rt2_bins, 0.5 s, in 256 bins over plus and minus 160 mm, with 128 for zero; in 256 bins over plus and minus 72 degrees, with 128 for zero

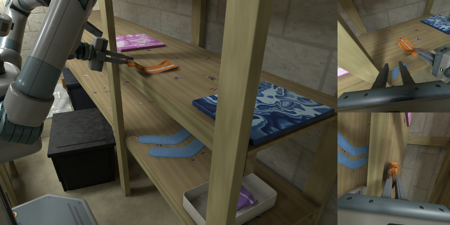R 544 -28 542, 94 -6 -33, 33 -2 94, 10. L 489 156 628, 70 -31 -64, -40 -92 1, 37. Base. Camera 66 -1037 878, 49 73 -47, 83 -56 0

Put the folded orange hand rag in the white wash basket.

0 137 128 196 129 140 128 245 128 128 128 128 128 128 181 128 128 128
